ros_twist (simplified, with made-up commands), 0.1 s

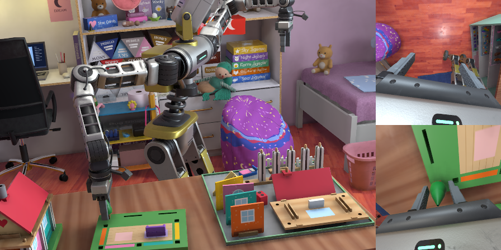R 7 -641 848, 0 0 -100, 41 -91 0, 49. L 363 420 1151, 0 0 -100, 0 -100 0, 110. Base. Camera 751 -1679 1608, -37 86 -36, 93 37 -6

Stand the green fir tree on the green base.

right_twist: {linear: {x: -0.001, y: 0.001, z: 0.004}, angular: {x: -0.04, y: 0.01, z: 0.00}}
right_gripper: {position: 0.049}
left_twist: {linear: {x: 0.000, y: 0.000, z: 0.000}, angular: {x: 0.00, y: 0.00, z: 0.00}}
left_gripper: {position: 0.110}
cmd_vel: {linear: {x: 0.000, y: 0.000}, angular: {z: 0.00}}
